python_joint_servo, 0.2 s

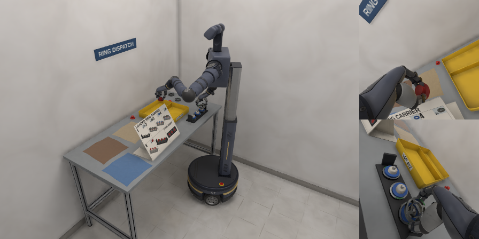R joints 1 62 -96 127 -45 -69 103, 152 -206 78, 1 0 -100, 99 13 1, 64, tips 15 7 125, 24 86 126, 6 86 125, -10 42 56, -22 42 51. L joints 64 60 -79 130 33 -65 63, 489 169 327, 14 -4 -99, -96 25 -14, 20, tips 15 -28 124, 24 -61 126, 6 -64 125, -10 -43 56, -22 -42 51. Torso joints 932. Base. Camera 135 2033 1246, 9 -85 -51, -99 -10 0
right.servo_j([0.021, 1.082, -1.671, 2.223, -0.780, -1.205, 1.802])
right.gripper.move(0.064)
right.move_thumb(0.015, 0.007, 0.125)
right.move_index(0.024, 0.086, 0.126)
right.move_middle(0.006, 0.086, 0.125)
right.move_ring(-0.010, 0.042, 0.056)
right.move_little(-0.022, 0.042, 0.051)
left.servo_j([1.123, 1.042, -1.383, 2.264, 0.584, -1.131, 1.108])
left.gripper.move(0.020)
left.move_thumb(0.015, -0.028, 0.124)
left.move_index(0.024, -0.061, 0.126)
left.move_middle(0.006, -0.064, 0.125)
left.move_ring(-0.010, -0.043, 0.056)
left.move_little(-0.022, -0.042, 0.051)
torso.move(0.932)
base.move(0.000, 0.000, 0.000)

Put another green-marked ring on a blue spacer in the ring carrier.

right.servo_j([0.022, 1.081, -1.670, 2.219, -0.778, -1.201, 1.804])
right.gripper.move(0.049)
right.move_thumb(0.016, 0.025, 0.123)
right.move_index(0.023, 0.077, 0.126)
right.move_middle(0.006, 0.077, 0.124)
right.move_ring(-0.011, 0.043, 0.056)
right.move_little(-0.021, 0.041, 0.052)
left.servo_j([1.123, 1.041, -1.383, 2.264, 0.584, -1.131, 1.108])
left.gripper.move(0.005)
left.move_thumb(0.016, -0.040, 0.121)
left.move_index(0.023, -0.056, 0.124)
left.move_middle(0.006, -0.058, 0.123)
left.move_ring(-0.011, -0.043, 0.056)
